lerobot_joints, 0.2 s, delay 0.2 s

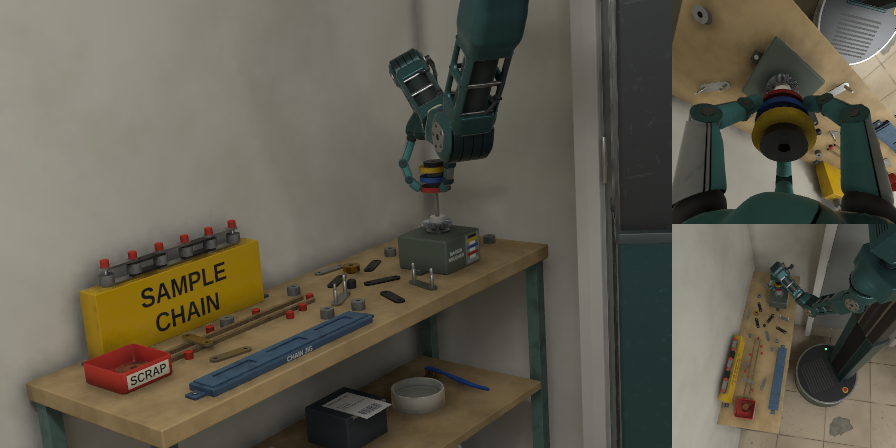R joints 62 28 91 -28 -90 -139, 261 -449 171, -1 1 -100, 34 94 1, 52, tips 0 -36 152, 28 16 152, -29 17 152. Torso joints 811. Base. Camera -13 1513 571, 23 -94 -23, -97 -22 -8
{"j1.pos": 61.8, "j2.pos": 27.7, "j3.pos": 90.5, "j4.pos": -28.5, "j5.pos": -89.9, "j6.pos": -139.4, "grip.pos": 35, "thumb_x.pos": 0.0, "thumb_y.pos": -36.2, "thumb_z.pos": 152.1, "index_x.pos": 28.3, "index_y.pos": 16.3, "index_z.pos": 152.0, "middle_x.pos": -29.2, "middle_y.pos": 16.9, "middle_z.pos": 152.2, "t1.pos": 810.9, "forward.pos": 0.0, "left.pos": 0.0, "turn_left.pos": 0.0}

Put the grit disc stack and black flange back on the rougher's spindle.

{"j1.pos": 61.8, "j2.pos": 26.2, "j3.pos": 86.2, "j4.pos": -28.6, "j5.pos": -84.7, "j6.pos": -136.6, "grip.pos": 25, "thumb_x.pos": 0.0, "thumb_y.pos": -23.8, "thumb_z.pos": 148.5, "index_x.pos": 11.3, "index_y.pos": 5.3, "index_z.pos": 145.0, "middle_x.pos": -12.2, "middle_y.pos": 11.9, "middle_z.pos": 147.2, "t1.pos": 810.9, "forward.pos": 0.1, "left.pos": 0.0, "turn_left.pos": 0.0}
